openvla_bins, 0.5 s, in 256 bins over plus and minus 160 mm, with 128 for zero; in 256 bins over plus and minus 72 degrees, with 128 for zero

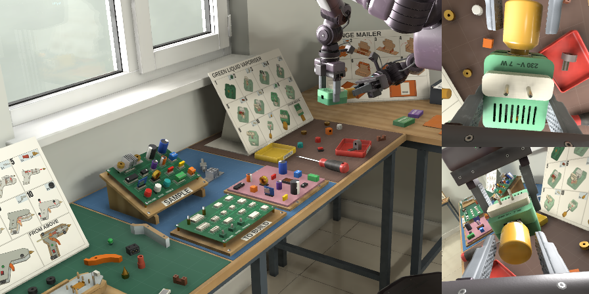R 440 -183 2035, -85 36 -39, -42 0 91, 48. L 362 -171 1999, 6 93 36, 43 30 -85, 66. Base. Camera 1478, -6 -93 -36

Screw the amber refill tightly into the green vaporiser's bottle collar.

126 129 127 199 106 179 112 128 128 128 128 128 128 129 128 128 128
